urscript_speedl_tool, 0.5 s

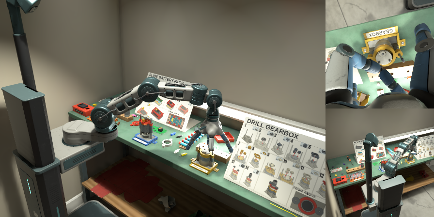R 233 693 1070, 0 100 0, 10 0 100, 5, tips 0 -12 128, 102 0 153, 0 12 128, -104 0 153. Base. Camera 791, 1 41 91, 100 -1 0

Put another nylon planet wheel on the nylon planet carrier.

speedl(in_tool([0.001, -0.001, 0.011, 0.00, 0.00, 0.00]), a=5)
rq_move(255)
set_thumb([0.000, 0.000, 0.000])
set_index([0.000, 0.000, 0.000])
set_middle([0.000, 0.000, 0.000])
set_ring([0.000, 0.000, 0.000])
set_base([0.000, 0.000, 0.000])
